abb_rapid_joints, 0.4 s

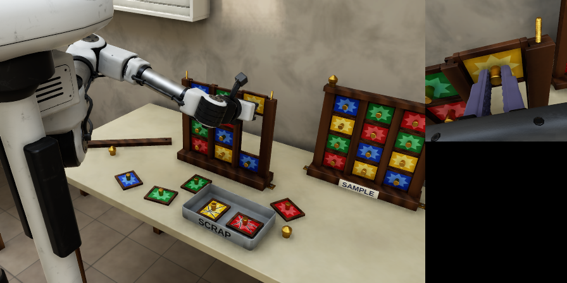R joints -44 100 102 130 -14 -81 76, 798 -120 271, 96 0 -27, 0 -100 0, 14. Torso joints 651. Base. Camera -96 -553 697, 74 46 -49, 54 -84 2
MoveAbsJ [-44.2,100.3,101.9,130.5,-14.3,-81.3,76.2], vmax, fine, tool0;
g_MoveTo 14.3;
Set_torso [651.2];
Set_base [0.0,0.0,0.0];

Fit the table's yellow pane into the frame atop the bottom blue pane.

MoveAbsJ [-41.0,92.8,113.8,126.6,-1.5,-82.0,70.8], vmax, fine, tool0;
g_MoveTo 0.3;
Set_torso [650.2];
